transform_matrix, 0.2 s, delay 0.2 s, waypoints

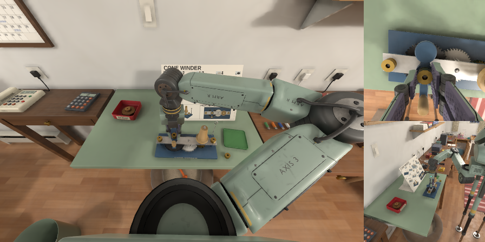R 539 41 107, 0 1 -100, 9 -100 -1, 22. Base. Head 1 49. Camera 234 1 542, 66 1 -75, 1 -100 0
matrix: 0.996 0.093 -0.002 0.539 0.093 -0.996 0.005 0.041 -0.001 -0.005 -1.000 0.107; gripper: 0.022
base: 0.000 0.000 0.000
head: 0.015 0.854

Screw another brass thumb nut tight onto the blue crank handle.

matrix: 0.996 0.086 -0.002 0.539 0.086 -0.996 0.005 0.040 -0.001 -0.006 -1.000 0.108; gripper: 0.033
head: 0.013 0.854
